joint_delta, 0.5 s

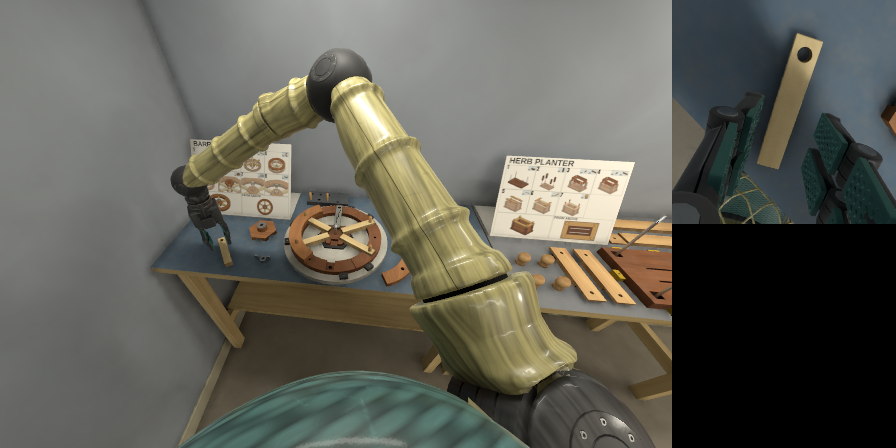R joints 115 4 47 84 -55 -57 -127, 793 102 62, 0 0 -100, 10 -100 0, 42. Torso joints 649. Base. Head -24 43. Camera 126 -35 645, 67 -30 -68, -41 -91 0

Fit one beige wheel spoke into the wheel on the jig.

R472491483495485529511500 B500500500
